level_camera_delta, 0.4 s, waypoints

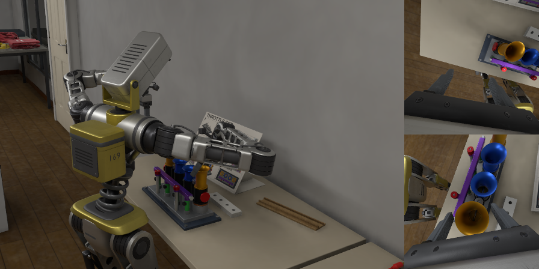R 7 725 1675, -43 87 24, 50 1 87, 86. L -255 612 1967, 0 100 -1, 56 -1 -83, 80. Base. Camera 931, 1 33 95, 100 -2 0

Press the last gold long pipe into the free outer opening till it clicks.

R500488500500499500500 B500500500
